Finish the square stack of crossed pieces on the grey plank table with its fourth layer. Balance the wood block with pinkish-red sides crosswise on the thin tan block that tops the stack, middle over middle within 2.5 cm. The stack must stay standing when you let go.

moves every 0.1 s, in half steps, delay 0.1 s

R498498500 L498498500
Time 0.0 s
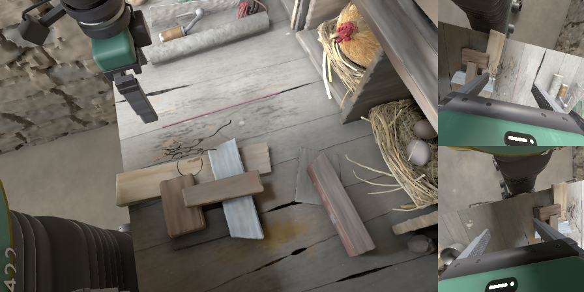C565 R464591230500600500475500597110e404483200 L454607325500600500475500597110e398488302

L514498491500508498500
L537500480499518494496
L559502468500528492500
L571504461500532490494
L575506460500534490500
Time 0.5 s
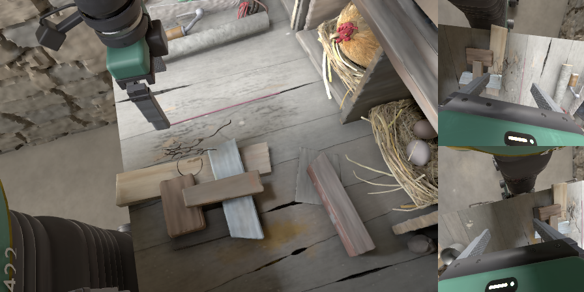C565 R464591230500600500475500597110e404483200 L463607321504600500490501599100e402490302

L577506458498536489494
L577504458499536487500
L575506460499536487494
L575508460501536488500
L575508458501536488495
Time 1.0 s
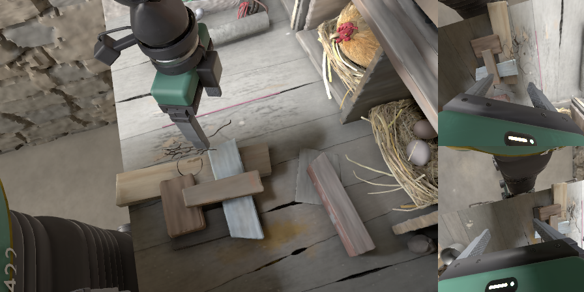C565 R464591230500600500475500597110e404483200 L484610310512599496523501597088e412495304

L575510458499536487500
L573510457499536487494
L573512459499536487500
L573514459499536487494
L573518459499536487500
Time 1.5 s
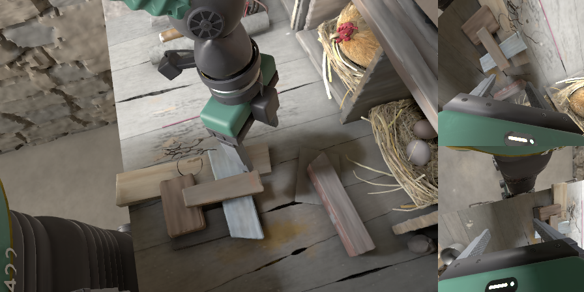C565 R464591230500600500475500597110e404483200 L504614299520598490554498584071e423504305

L573520459501536488494
L573524461501536488500
L571528461499536487500
L566534464499536487500
L565538468499536487500
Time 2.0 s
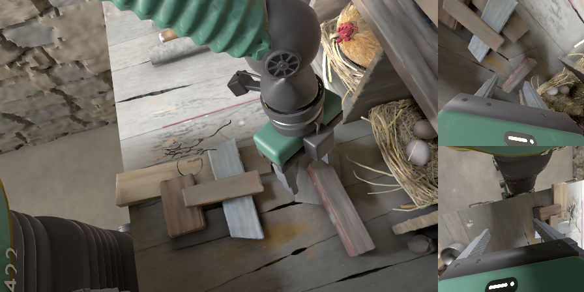C565 R464591230500600500475500597110e404483200 L525622288524595481580491560065e438523307

L558546472499534487500
L549552476499532487500
L537552484500530490500
L522548493500524492500
L509532498499516494500
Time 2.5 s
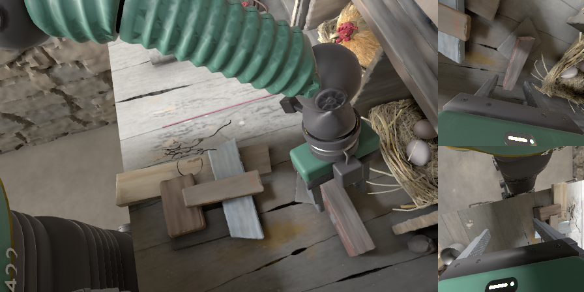C565 R464591230500600500475500597110e404483200 L537634282526593474592485536065e446541306

L502512500
hold
hold
hold
hold
hold
